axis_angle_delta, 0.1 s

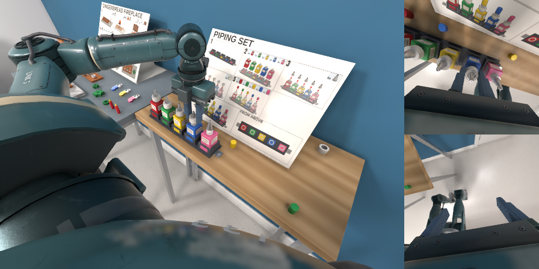R 287 -326 242, 0 0 -100, 0 -100 0, 110. L 376 342 98, 0 0 -100, 13 -99 0, 28. Base. Camera 89 54 437, 52 47 -72, 67 -75 0

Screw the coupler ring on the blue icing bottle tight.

right position: 0.0 0.0 0.0
left position: 0.0 0.0 0.0; rotation: -0.01 0.01 -1.00 30.0; gripper: 2.4
base: 0.0 0.0 0.0
